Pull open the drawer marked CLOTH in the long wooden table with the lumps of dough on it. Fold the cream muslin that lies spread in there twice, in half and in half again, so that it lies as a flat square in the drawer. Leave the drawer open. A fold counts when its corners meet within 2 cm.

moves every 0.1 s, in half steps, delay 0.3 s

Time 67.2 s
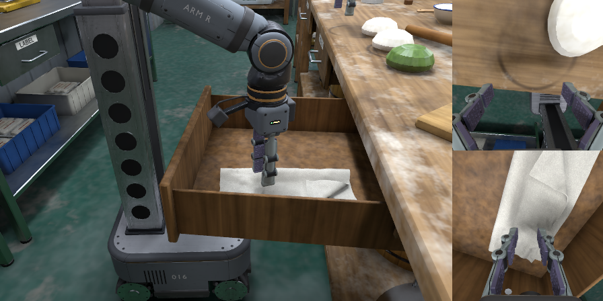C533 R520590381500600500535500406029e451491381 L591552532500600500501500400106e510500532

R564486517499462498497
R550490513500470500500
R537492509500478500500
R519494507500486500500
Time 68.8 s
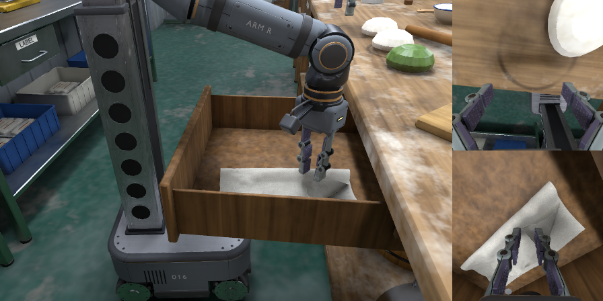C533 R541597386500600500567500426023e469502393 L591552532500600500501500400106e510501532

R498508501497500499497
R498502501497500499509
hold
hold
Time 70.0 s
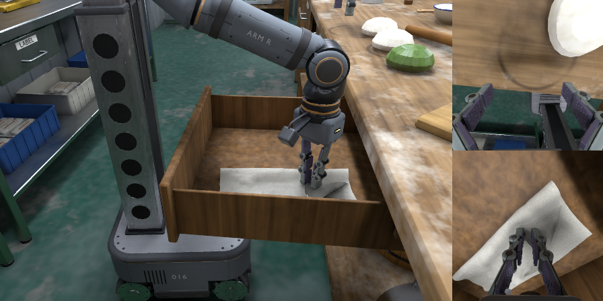C533 R541600386500600499567499426006e470503395 L591552532500600500501500400106e510501532

hold
hold
hold
hold
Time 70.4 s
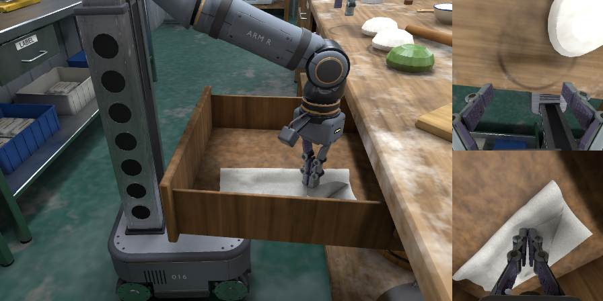C533 R541600386500600499567499426001e470503395 L591552532500600500501500400106e510501532

hold
R506486494503506497500
R514474485506514492500
R519468475510524486500
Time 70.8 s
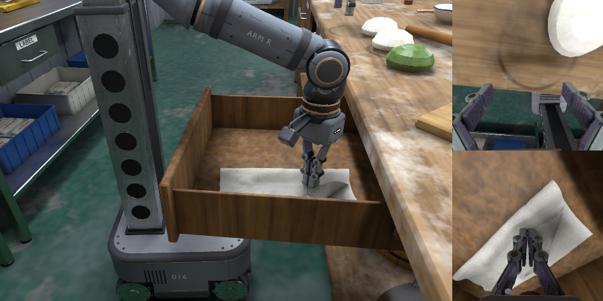C533 R541600386500600499567499426001e470503395 L591552532500600500501500400106e510501532

R518472471512532484500
R518480471515536482500
R519484473515536481500
R517488476515538481500
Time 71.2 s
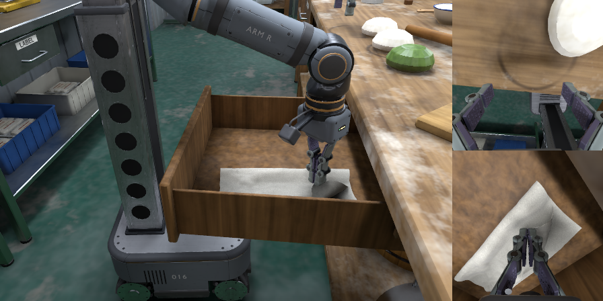C533 R544595382507600503557499418001e468500390 L591552532500600500501500400106e510501532

R515490476515538481500
R516494478514538479500
R514498477514538479500
R516502478514538479500
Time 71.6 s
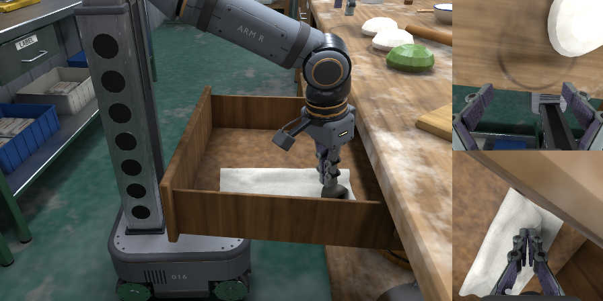C533 R547593377520597509536501407001e466497384 L591552532500600500501500400106e510501532

R516504478515538481500
R515508476515536481500
R517508476515536481500
R519510475511532482500
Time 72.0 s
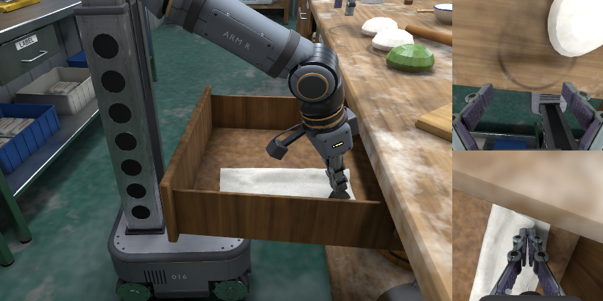C533 R550594373535593511514507401001e465495382 L591552532500600500501500400106e510501532

R519512475510530484500
R518514477506524487500
R515512481505518490500
R509508489504510494500
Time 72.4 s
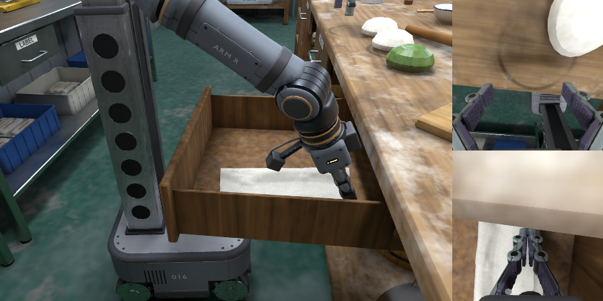C533 R554596368547588510495514401001e466496382 L591552532500600500501500400106e510501532

hold
R500498500500502500500
hold
hold
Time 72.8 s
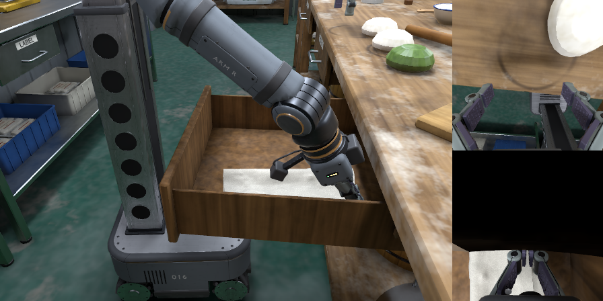C533 R556598366552585509488518402001e469497383 L591552532500600500501500400106e510501532

hold
hold
hold
R499498503
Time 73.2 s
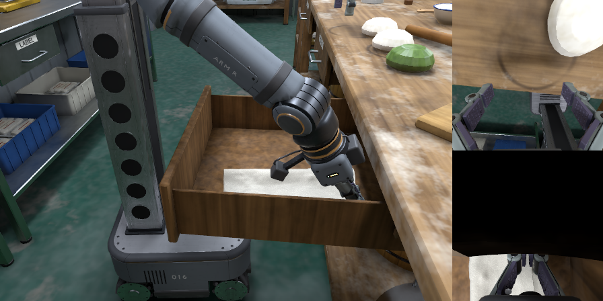C533 R556598366551585508487517402001e469497383 L591552532500600500501500400106e510501532

hold
hold
hold
R499496503499500498517
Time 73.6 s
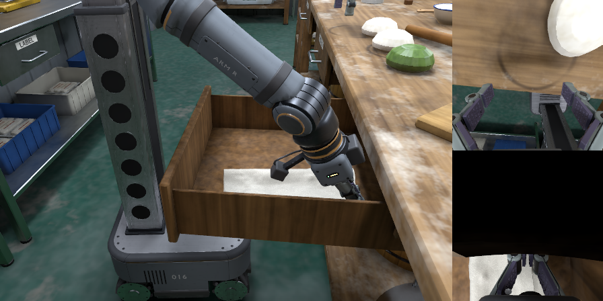C533 R556598366551585508487517402001e469497384 L591552532500600500501500400106e510501532

hold
hold
R498498501
hold
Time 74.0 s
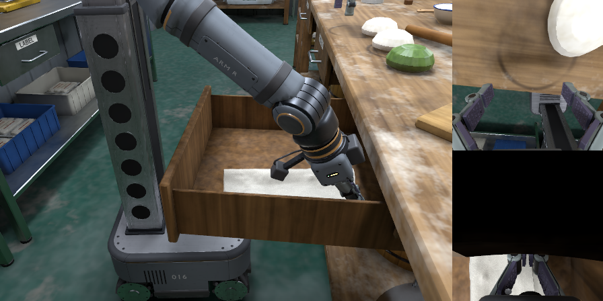C533 R556598366552585508487517402001e468497384 L591552532500600500501500400106e510501532

hold
hold
hold
R498496501500500500495
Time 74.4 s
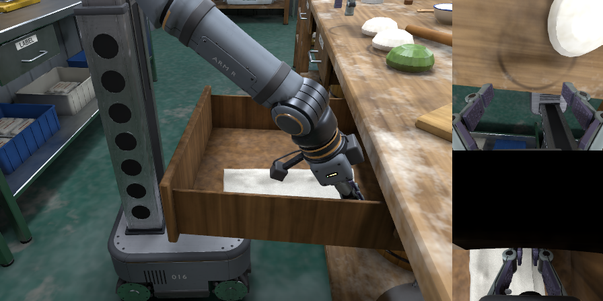C533 R556598366552585508487517402018e469497384 L591552532500600500501500400106e510501532

R491482499
R480462498
R468450500498492501510
R459450503494484502508
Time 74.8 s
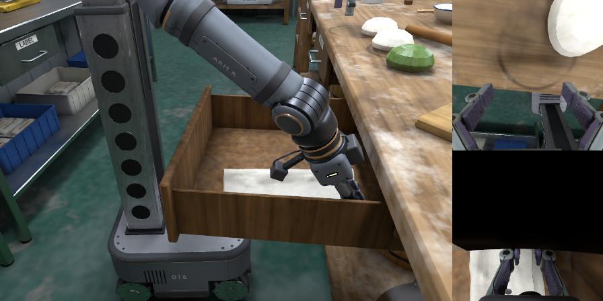C533 R556598366552585508487517402018e468497383 L591552532500600500501500400106e510501532

R458460507491472505500
R459472511489466506505
R464480512487460506500
R462484512487458506500
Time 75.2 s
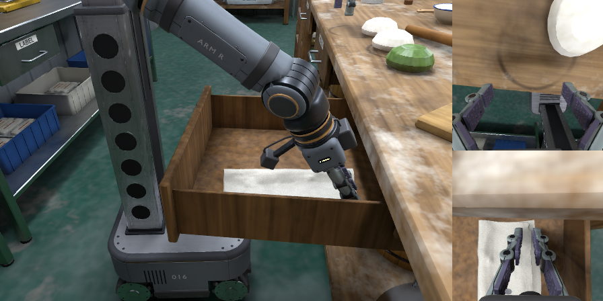C533 R550590366550586510495514401027e460490376 L591552532500600500501500400106e510501532

R462484512485458507500
R460484513485458507500
R462484512485458507500
R462484512485458507503
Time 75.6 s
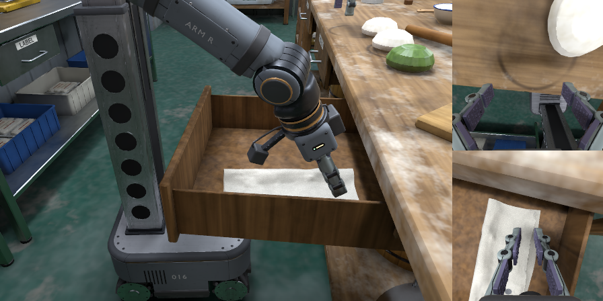C533 R542586368542589514522505403022e456485372 L591552532500600500501500400106e510500532

R462486512485460507500
R462484512485460507500
R462484512485460507500
R460484513485458507500
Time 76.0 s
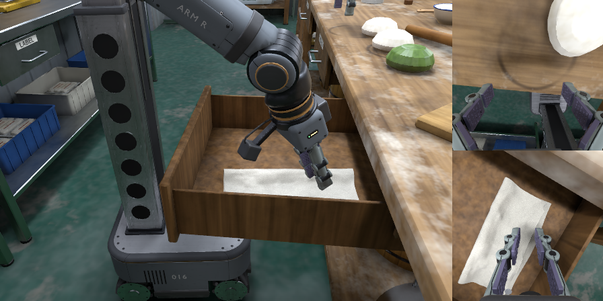C533 R536584370535592516546498411025e454479368 L591552532500600500501500400106e510500532

R462484512485458507500
R461486510487458506500
R461486510485460507500
R461486510485460507500
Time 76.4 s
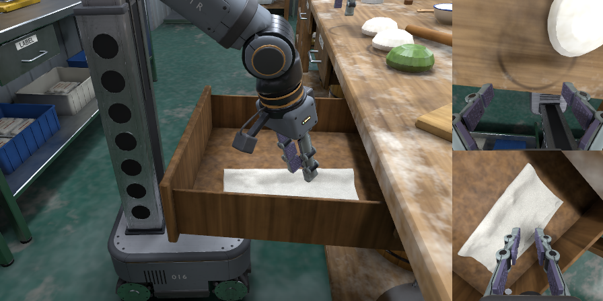C533 R530582372528595515565493424025e453474364 L591552532500600500501500400106e510500532

R462484512485460507500
R462484512485458507503
R460484513485460507500
R461484510485460507500
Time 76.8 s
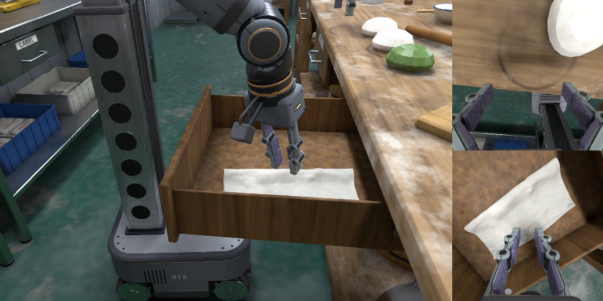C533 R524580373520597512582490443025e453468361 L591552532500600500501500400106e510500532

R461484510485460507500
R461484510486458509500
R462484512488460508500
R464484512487462506500
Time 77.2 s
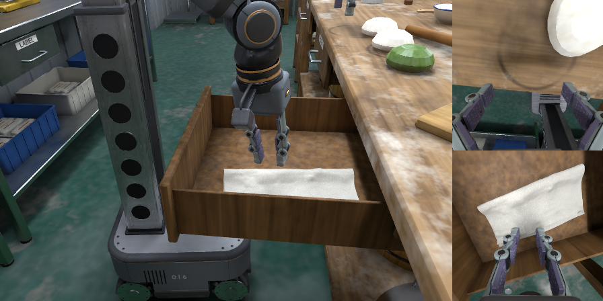C533 R516577375513599507595490470028e453463358 L591552532500600500501500400106e510500532

R470486510489468506500
R475490506491474505500
R485494505495484504500
R492496502
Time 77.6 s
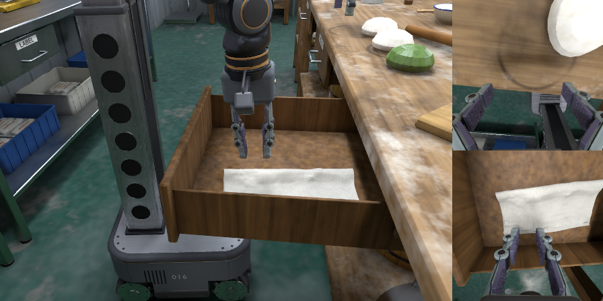C533 R510574377508600502599493492028e455458356 L591552532500600500501500400106e510500532

hold
hold
R489518504
R477540507497502499500
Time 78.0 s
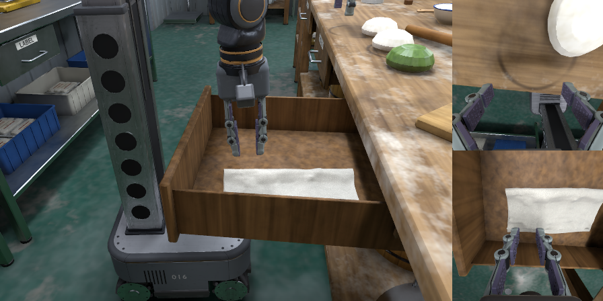C533 R509574377506600501600494498028e455457355 L591552532500600500501500400106e510500532

R464568512
R457580516
R459576517
R469558514
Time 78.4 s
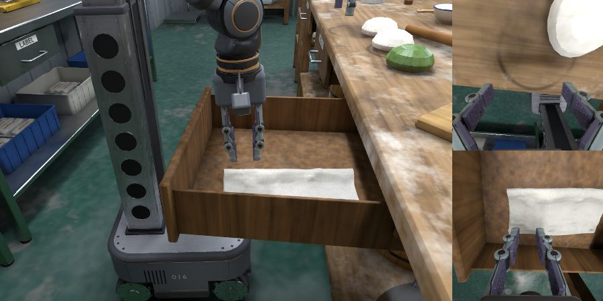C533 R505582378507600500600493497028e446466363 L591552532500600500501500400106e510500532

R482532508
hold
hold
hold
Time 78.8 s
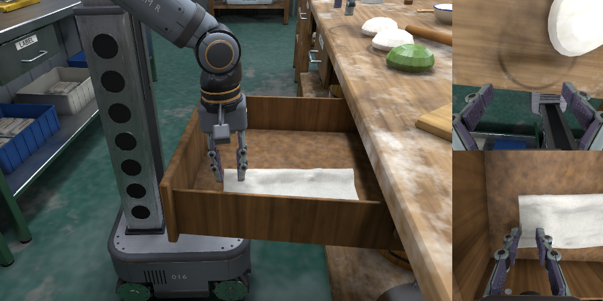C533 R500592380507600500600493497028e439478376 L591552532500600500501500400106e510500532

hold
hold
R500516500499502498500
R502532499
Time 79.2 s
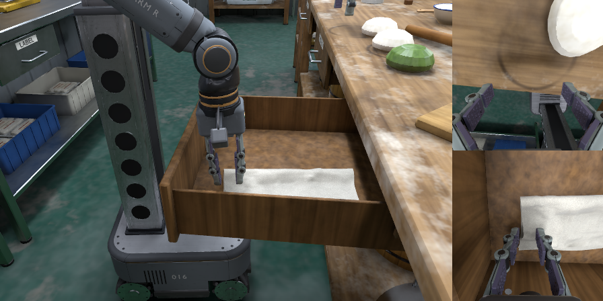C533 R500592380507600500600493497028e439478376 L591552532500600500501500400106e510500532

R503538501
R503530501
R501522502
R498518501
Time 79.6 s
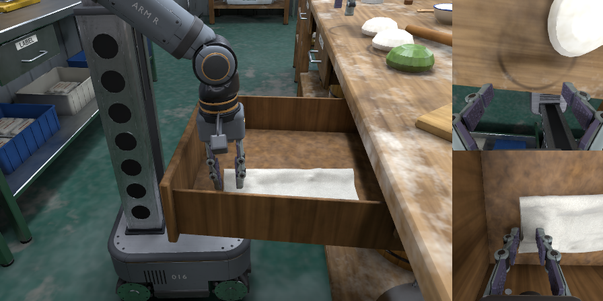C533 R500597380507600500600493496028e439482380 L591552532500600500501500400106e510500532

R498512501
hold
R498504501500500500490
R500504500500500500490
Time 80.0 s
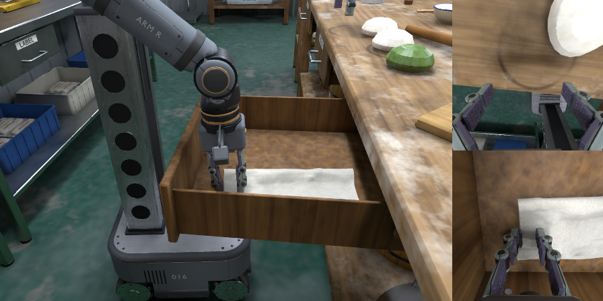C533 R501600380507600499600493496028e440485383 L591552532500600500501500400106e510500532

R500504500500500500490
R502504499499500498490
R500504500499500498490
R500504500499500498491
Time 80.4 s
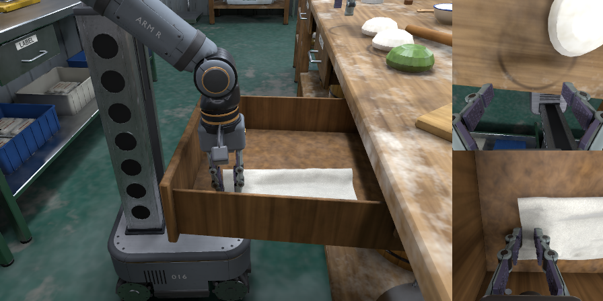C533 R501600380506600499600494496019e440485383 L591552532500600500501500400106e510500532

R498504501502500499495
hold
R496502501500500500495
hold
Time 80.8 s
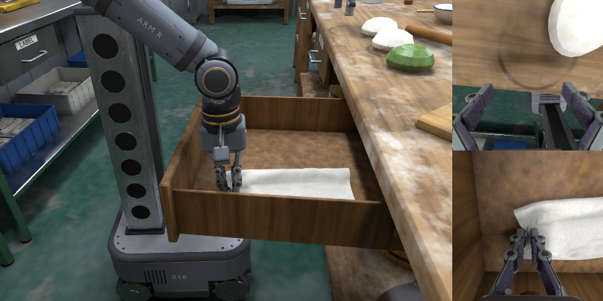C533 R501600380507600499600493496009e440485383 L591552532500600500501500400106e510500532

hold
hold
hold
hold
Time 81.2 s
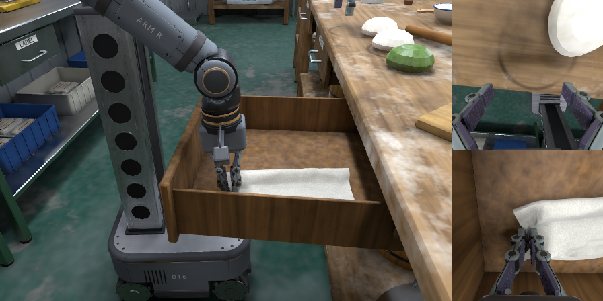C533 R501600380507600499600492497006e440485383 L591552532500600500501500400106e510500532

R492498501501502508500
R483494499502502518500
R466494500503500530500
R456492501501500537500
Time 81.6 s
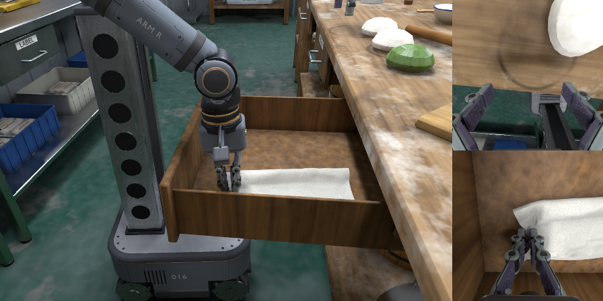C533 R500600380505600499600495496006e440485383 L591552532500600500501500400106e510500532

R461488502501500542500
R475484502501500544500
R494482502502500546500
R509484501500500546500
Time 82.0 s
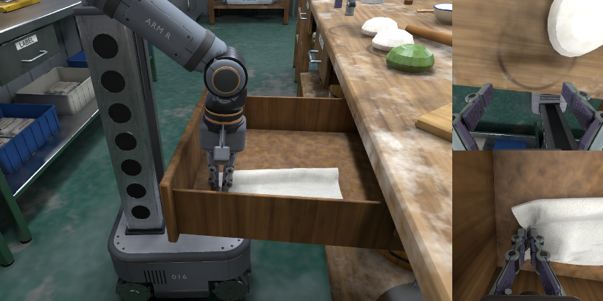C533 R494599380483599501598517496006e443487383 L591552532500600500501500400106e510500532

R516486499500500546500
R521488500500500546500
R523490501499500544500
R528492502499500544500
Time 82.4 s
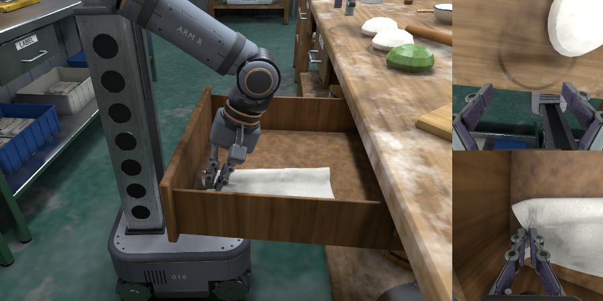C533 R495597380457590502590543496006e453495387 L591552532500600500501500400106e510500532

R532494500499500544500
R539494502501500542500
R563492501501498523500
R587490502500498500500
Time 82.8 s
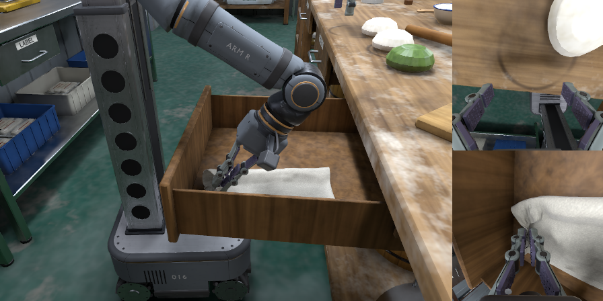C533 R500596380434575503575566496006e473503394 L591552532500600500501500400106e510501532

R601490499497498478500
R600492497497500465500
R594494497499500458500
R585494498501500456500
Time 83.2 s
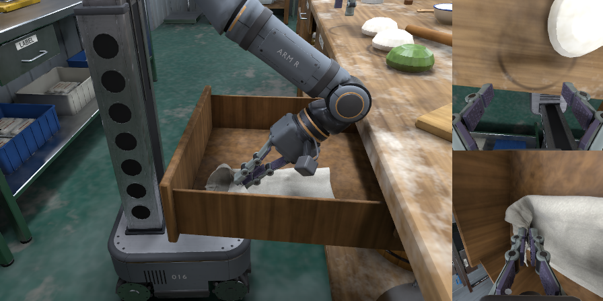C533 R515594380434575502575567497006e490503398 L591552532500600500501500400106e510501532

R575496499500500454500
R567498500498500454500
R561500500498500454500
R556502499498500454500
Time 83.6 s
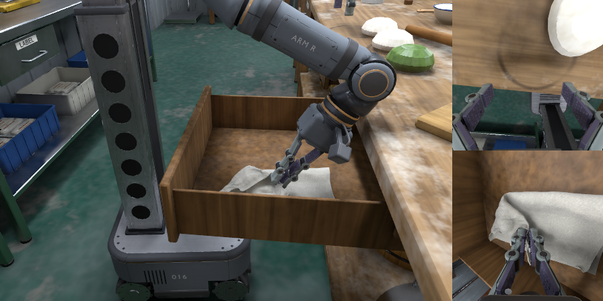C533 R530594379455590502589545497006e488503395 L591552532500600500501500400106e510501532

R550504499501500456500
R542506501501500458500
R534504500499500465500
R523502501500500475500
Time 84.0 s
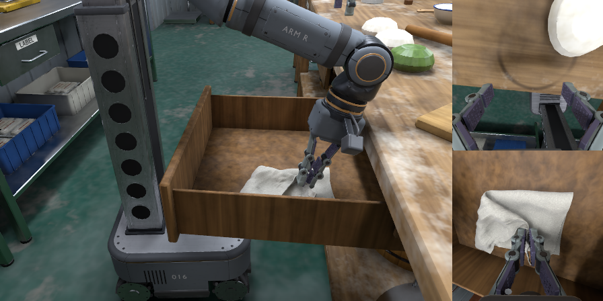C533 R540594379478597501597522496005e481502393 L591552532500600500501500400106e510501532

R511500501500500485500
hold
hold
hold
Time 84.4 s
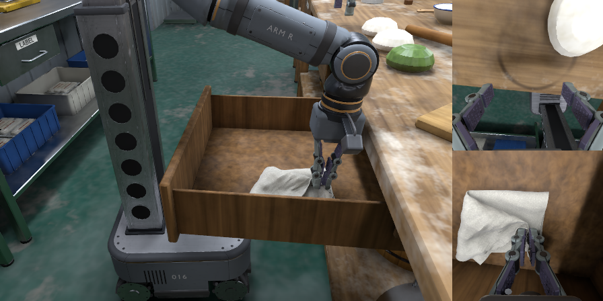C533 R545595379495600501600505496005e476501391 L591552532500600500501500400106e510501532

hold
hold
hold
R497500499
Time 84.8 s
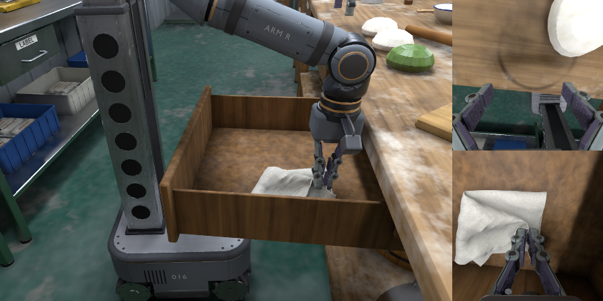C533 R545595379496600500600504496005e475501391 L591552532500600500501500400106e510501532

hold
hold
hold
R498498501500500500515
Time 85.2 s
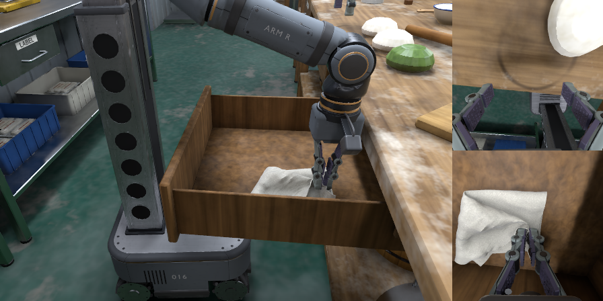C533 R545596378496600500600504496005e476501391 L591552532500600500501500400106e510501532

hold
hold
hold
hold
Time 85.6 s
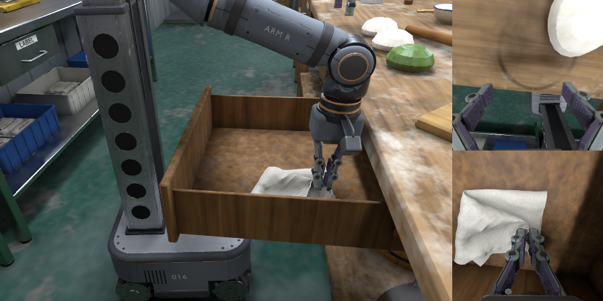C533 R545596378496600501600505496010e476501391 L591552532500600500501500400106e510501532

hold
R499494503500500500491
R501474502
R496452499
